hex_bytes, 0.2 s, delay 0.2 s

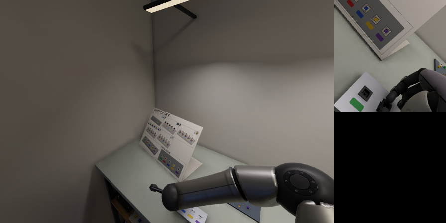R 51 545 348, -11 99 9, 64 0 77, 5, tips 14 25 91, 15 49 92, 5 37 58, -8 34 52. Base. Camera 563, 0 36 93, 100 0 0

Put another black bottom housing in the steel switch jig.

7F97FF81F800800800F71800800800800800800800800800800800800800800800
